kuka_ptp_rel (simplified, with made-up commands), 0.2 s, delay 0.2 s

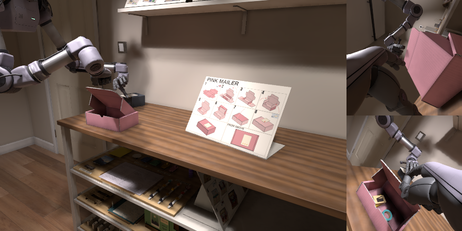R joints 5 13 115 72 -98 -60, 403 -139 1013, 0 36 -93, 7 93 36, 0, tips 33 78 94, 26 110 121, 5 40 64, -11 38 59, -27 36 55. L joints 18 16 68 100 -96 -127, 478 153 946, 33 -75 -58, 44 66 -61, 96, tips 15 12 123, 26 -105 124, 5 -106 125, -11 -40 66, -27 -37 60. Torso joints 673. Base. Camera 591 -1226 1217, 13 95 -29, 99 -13 2

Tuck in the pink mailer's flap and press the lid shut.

R: PTP_REL {A1 0.09, A2 -2.32, A3 -0.56, A4 -3.21, A5 -1.50, A6 -0.68}
L: PTP_REL {A1 1.45, A2 -3.62, A3 -7.40, A4 1.60, A5 0.04, A6 -2.28}
